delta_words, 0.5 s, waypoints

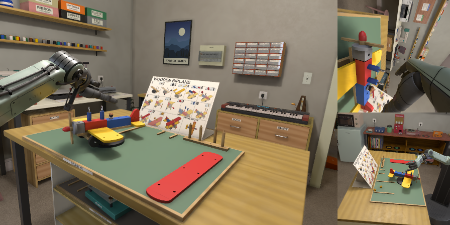R -250 135 815, 55 44 71, -78 -4 62, 80, tips 20 -11 148, 20 124 149, 8 52 89, -14 49 80. Base. Camera 332, 1 22 98, 100 -5 0

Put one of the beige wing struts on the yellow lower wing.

R open 2t499497499i500501500m500500500r500500500 B523500500
